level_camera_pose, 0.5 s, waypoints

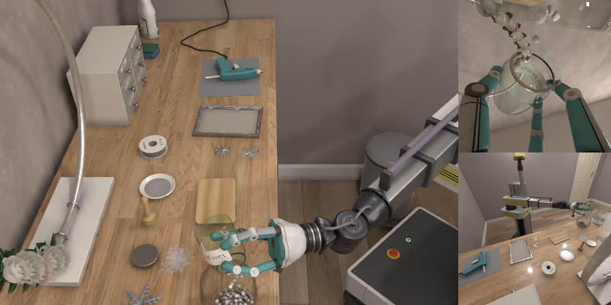R -50 759 608, -95 -16 -26, 30 -39 -87, 64, tips 0 -67 151, 19 18 152, -20 19 153. Camera 939, -4 65 76, 100 6 0
R488690402405484474530461413064t500500500i500500500m500500500

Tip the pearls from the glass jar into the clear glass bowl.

R489690401405485473530470409051t500522502i496487497m503485497
